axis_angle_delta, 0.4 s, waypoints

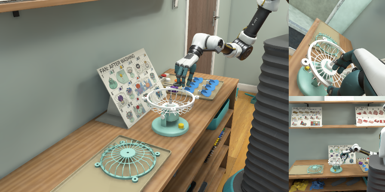R 475 -290 186, 26 6 -96, 95 18 27, 36, tips 15 21 124, 24 72 125, 6 72 126, -10 40 66, -22 39 59. Base. Camera 1295 485 627, -55 -73 -41, -79 61 -2

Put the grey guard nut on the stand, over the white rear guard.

position: -0.1 -0.1 0.5; gripper: 3.9; thumb: 0.0 -0.3 0.0; index: 0.0 0.3 0.0; middle: 0.0 0.3 0.0; ring: 0.0 0.0 0.0; little: 0.0 0.0 0.0
base: 0.0 0.0 0.0
